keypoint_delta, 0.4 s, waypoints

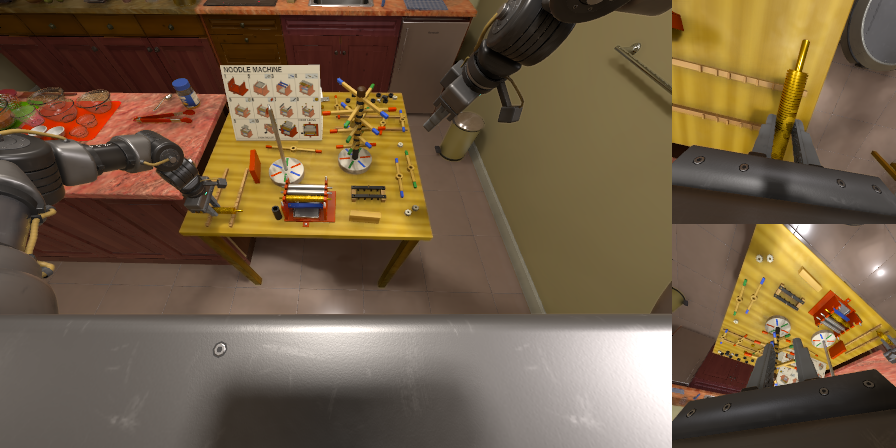R 222 320 451, -18 92 34, -71 12 -70, 26. L -433 669 444, 0 100 7, -2 7 -100, 23. Base. Head 0 60. Camera 750, 0 87 50, 100 0 0

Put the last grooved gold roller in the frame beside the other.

R501500499499499500499499500 L624435485505488596503479547 B500500500 E500500
